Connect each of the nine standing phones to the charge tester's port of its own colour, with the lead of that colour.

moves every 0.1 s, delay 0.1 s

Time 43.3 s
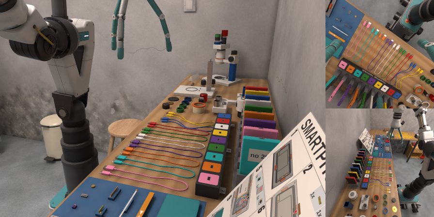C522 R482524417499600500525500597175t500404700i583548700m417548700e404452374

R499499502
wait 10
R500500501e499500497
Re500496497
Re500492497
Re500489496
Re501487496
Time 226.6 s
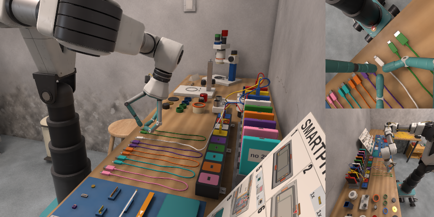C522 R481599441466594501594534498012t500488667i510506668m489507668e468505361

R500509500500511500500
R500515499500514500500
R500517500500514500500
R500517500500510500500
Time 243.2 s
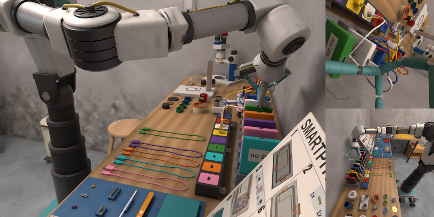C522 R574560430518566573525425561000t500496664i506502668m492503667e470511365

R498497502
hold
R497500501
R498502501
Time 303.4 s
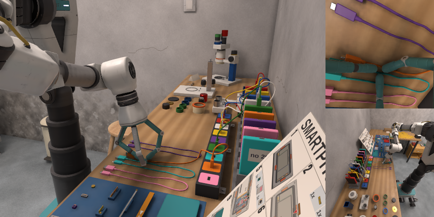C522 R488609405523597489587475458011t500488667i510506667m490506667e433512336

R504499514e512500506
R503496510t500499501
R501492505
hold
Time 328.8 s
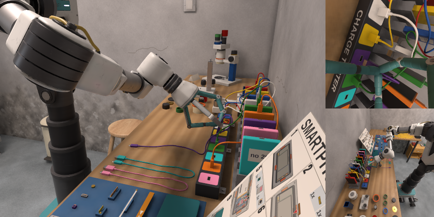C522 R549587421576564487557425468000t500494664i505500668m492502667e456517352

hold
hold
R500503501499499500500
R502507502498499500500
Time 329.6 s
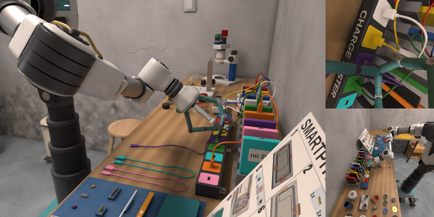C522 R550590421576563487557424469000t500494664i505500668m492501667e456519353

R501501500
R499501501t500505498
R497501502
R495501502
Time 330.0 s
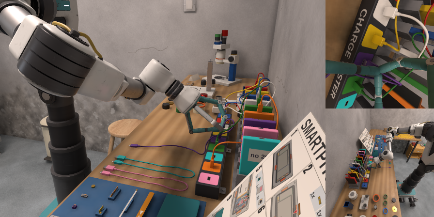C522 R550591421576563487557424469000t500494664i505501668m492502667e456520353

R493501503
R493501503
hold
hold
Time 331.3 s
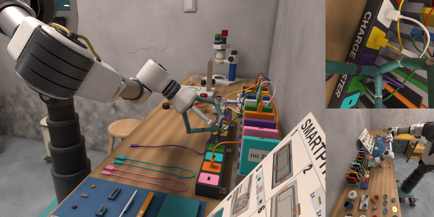C522 R548591421576563487558424469000t500494664i505501668m492502667e455520352

hold
R500501502t500507496i483493489m516494491
R499504502t500512492i477489483m522490485
R499506502t500513491m523490484
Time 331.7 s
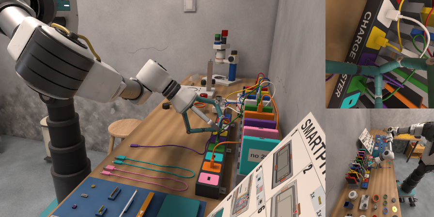C522 R549591421576563487557424469000t500495664i505501668m492502667e456521353

R499509502i476488482
R499510502i476488483
R499512501
R499511501
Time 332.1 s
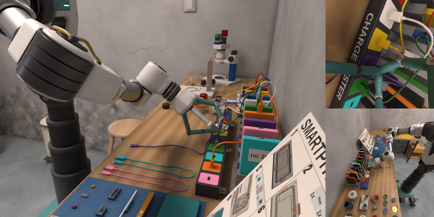C522 R549593421577563487557424469000t500496663i505502668m492503667e456522353

R498512501
R498512502
Rt500510494
Rm522487485
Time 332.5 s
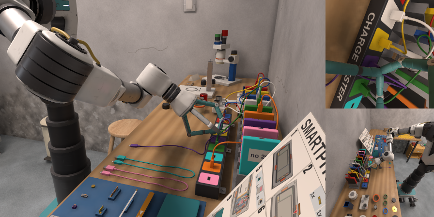C522 R549593421577563487557424469000t500498662i505504668m493505667e455523353

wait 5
R499509502
R499504502t500506496i479487486m519488487
R499499502t500499500i490494493m510494494
R499498502t500491504i503501498m499500499e499496498
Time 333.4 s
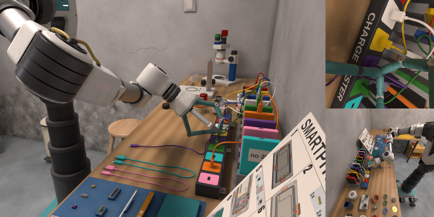C522 R549593421576563487558424469000t500497662i505503668m493504667e455522353

Rt500489505i506504500m496503501
Ri507505501m495503501
Rt500496502i506504501m495503501
Ri502501501
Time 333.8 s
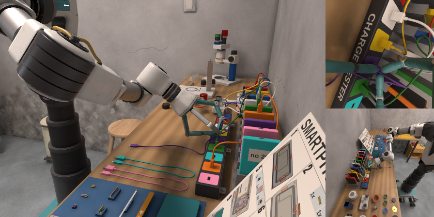C522 R548593422576563487558424469013t500487667i511507668m489506667e456522353

hold
Ri499499500m498501501
R499498500m499501501
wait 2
R500498500
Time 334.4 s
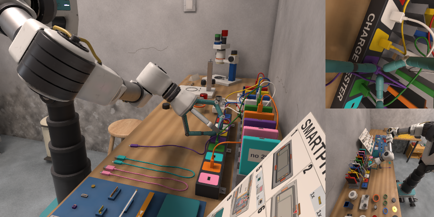C522 R548593421576563487557424469015t500486667i512507668m487507668e455521353

Rm500500501
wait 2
R490490502500500501500t500498500i502501500m498501500
R481480504501499503500
R474473505503498509500i501501500
R472472506504497516500e495469486
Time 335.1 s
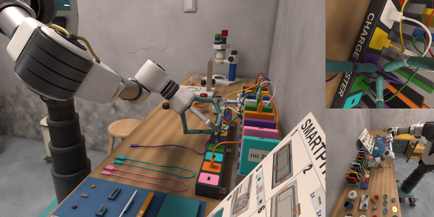C522 R543588422574566488561427469018t500485667i513508668m486508668e454519351

R472477505504497520500m500500499e497464487
R471483506504496522500t500503500i497498500m503498499e499464490
R470489505503496523500t500503499i497498498m504498498
R469492504502495523500t500509495i489494494m511494494
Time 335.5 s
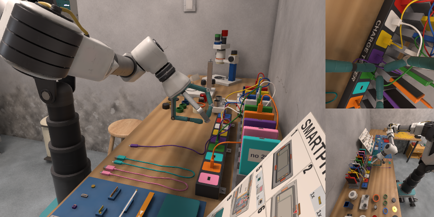C522 R533583423556582495577445469014t500487667i511506667m488507667e453507347

R468495504502495523500t500502499i498499499m502499499
R468497504502495523500t500499502i502501502m499501502
R467498504502495524500
R466500504502495524500e502479500
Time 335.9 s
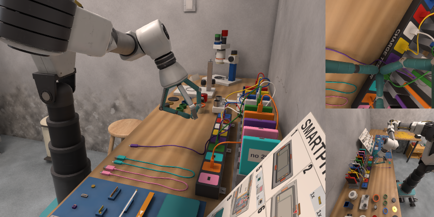C522 R522583425536593499590465472009t500489667i509505667m491506666e454499346

R464502504502495523500
R462505504502495523500
R459508504501495523500
R457511504501495523500
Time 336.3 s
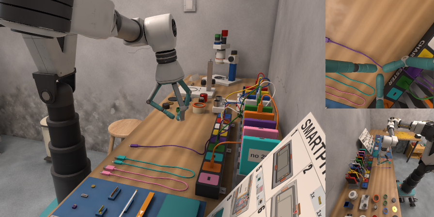C522 R508584426510599503597491478011t500488668i511506667m490506667e455495347

R454515504501494523500
R452518504502495523500
R454520503502495521500e502509502
R459520504501496518500
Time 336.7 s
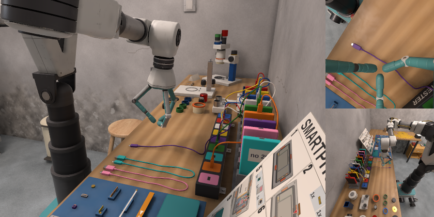C522 R491590427483598504597518484012t500488668i511506667m490506667e456498348

R469519503501497513500
R478517503500498509500
R487513502500499506500
R492509501
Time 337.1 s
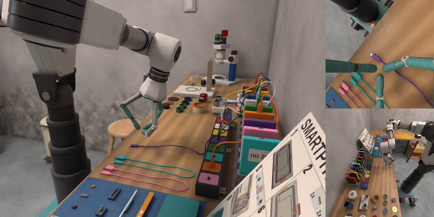C522 R480596427468595504594532488012t500488668i511506667m490506667e458501350

hold
hold
R499500501
hold
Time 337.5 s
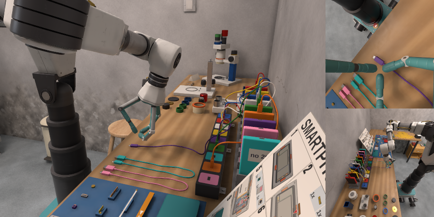C522 R478598427466594504593534488012t500488668i511506667m490506667e458502350

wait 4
R499499502
hold
hold
R499510502
R499520502
R499525502
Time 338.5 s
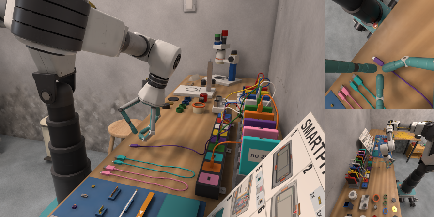C522 R478601428466594504593534488012t500488668i511506667m490506667e458504350

R499522502
R498515502
R497509502
R496504501
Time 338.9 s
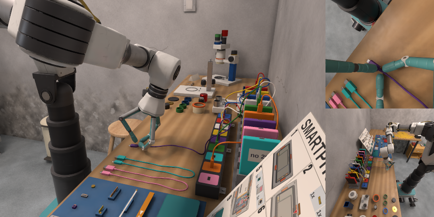C522 R478608428466594504593534488012t500488668i511506667m490506667e458508351

R496503501
R497504501
R498506501
R499508501
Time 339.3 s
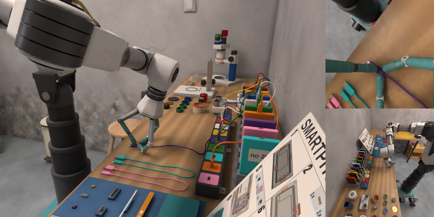C522 R477609428466594504593534488011t500488667i511506667m490506667e458509351

R499509501
hold
Rm499501501
hold
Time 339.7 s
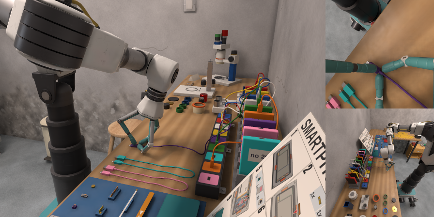C522 R477609428467594504593534488011t500487666i511505666m490505666e458509351

Rt500501502i500502502m499502502
hold
Ri501502503m499502503
Rt500504502i497499502m503499502
hold
R498508501500500501500t500504501i496499501m504499501
Ri496498501m500501501
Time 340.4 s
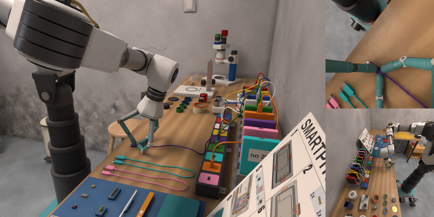C522 R477609428467594504593534488008t500487667i507503667m490505667e458509351

Ri495498500
Ri499500501
Rt500504501i500501500
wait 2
Rt500500501i498499500m502500500
Rt500502499i496498498m505498498
Rt500503499i494497497m506498498
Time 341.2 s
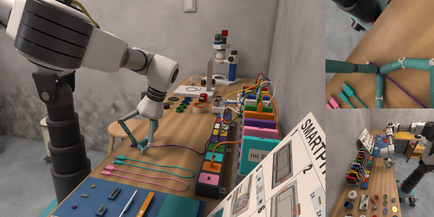C522 R477609428467594504593534488007t500488665i506503667m489504666e458509351

R498505501
R497500501
R497498501
R497497501
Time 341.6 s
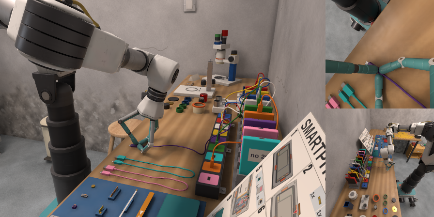C522 R477609428466594504593534488005t500491665i506502667m490504666e458509351

R498496501
R499493501t500501500i494498497m506498497
R499489501e499490497
R499485501t500502500e499489497
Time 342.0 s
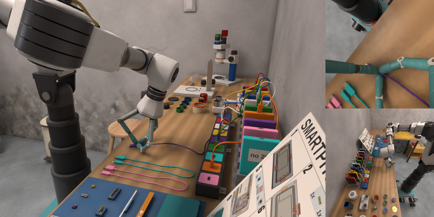C522 R477607428466594505593534488003t500492665i505501667m491504666e458508351

R499482501
R499479501
R500477501i493498497m506498498
R500476501
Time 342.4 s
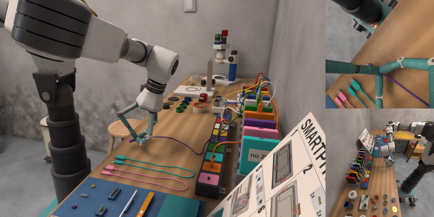C522 R477601428466594504593534488002t500492665i505501667m491504666e457504350

R500480501
R499487501t500502499
hold
Rm506498497
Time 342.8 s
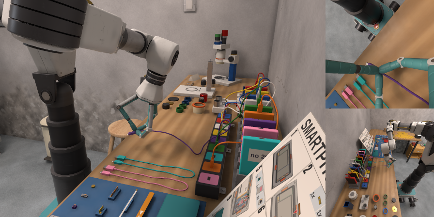C522 R477596428466594504593534488002t500493665i505501668m491504667e457501349

Ri493497496
hold
hold
hold
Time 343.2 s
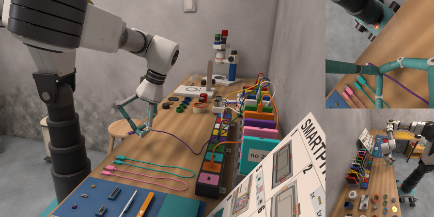C522 R477596428466594504593534488001t500493665i505501668m492503667e457501349

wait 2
R504487499502497497500
R509473497504494494500t500504498i490496494m509496495
R515457494507490491500t500506497i487495492m512495494
R518448491509487489500m512495493e477473482
R522445489510485487500i487494492
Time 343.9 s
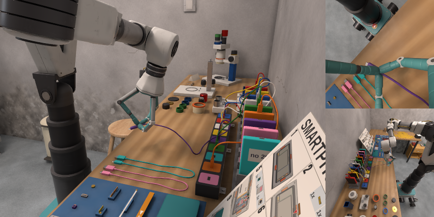C522 R482584426474596508597526500000t500494664i505501668m492503667e452495345

R525446488511485487500t500505498m512495493
R526452488511485487500
R528457487511485487500
R529462487511485486500
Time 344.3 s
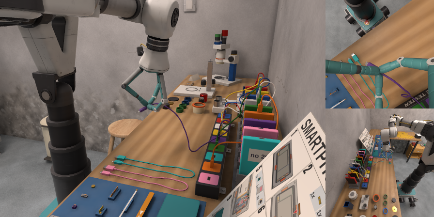C522 R492568422487598518598509520000t500494664i505501668m492503667e443489339

R530465486511485486500
R531468486511485486500
R532470485511485486500
R533472485511485486500e483498492
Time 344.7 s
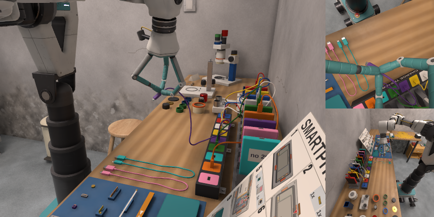C522 R502558418498596528593492535000t500494664i505501668m492503667e436488335

R533474484511485486500
R535477484511485485500
R536480484511484485500
R538484482510485486500
